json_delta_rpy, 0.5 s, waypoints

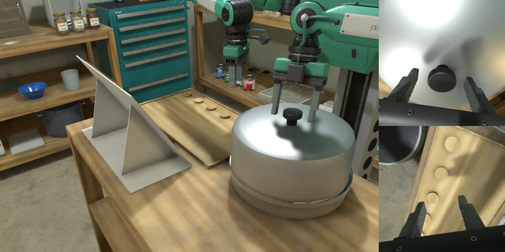R 491 -101 949, 0 0 -100, 87 50 0, 53. L 580 199 979, 23 10 -97, -37 93 1, 75. Base. Camera 1136 624 1326, -47 -74 -49, -83 56 -5

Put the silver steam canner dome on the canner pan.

{"right": {"position": {"x": 0.5, "y": 0.0, "z": -0.1}}, "left": {"position": {"x": -30.9, "y": 0.5, "z": 79.9}, "rotation": {"roll": 0.2, "pitch": -0.2, "yaw": -0.1}}, "base": {"forward": 0.1, "left": 0.0, "turn_left": 0.0}}
